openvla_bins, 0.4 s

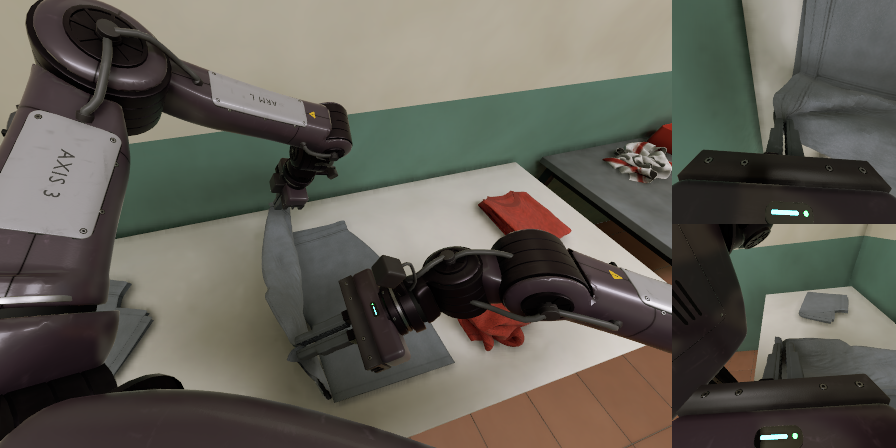R -39 162 338, -88 44 15, -26 -73 63, 6. L -150 -52 662, -48 42 77, 25 91 -34, 3. Base. Head 14 49. Camera 645, 0 -66 -75

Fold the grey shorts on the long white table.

147 130 135 128 129 127 15 138 129 134 129 134 128 3 128 128 128 128 128
